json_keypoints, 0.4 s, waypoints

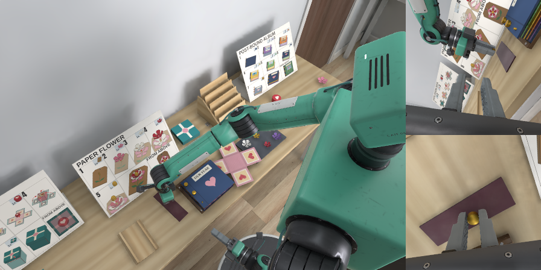R 580 35 845, 1 0 -100, 80 -59 1, 17. L 317 86 919, 99 -16 -3, -5 -15 -99, 23. Base. Camera 192 444 2068, 27 -52 -81, -88 -48 1
{"right": {"points": [578.1, 35.7, 965.5, 564.9, 46.1, 845.2, 594.4, 24.3, 845.7]}, "left": {"points": [198.5, 105.1, 922.8, 315.8, 82.7, 897.8, 318.1, 89.1, 940.8]}, "base": [0.0, 0.0, 0.000]}

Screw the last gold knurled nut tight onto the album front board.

{"right": {"points": [556.9, 27.4, 993.2, 548.0, 27.8, 873.1, 567.9, 25.5, 873.3]}, "base": [0.0, 0.1, 0.000]}
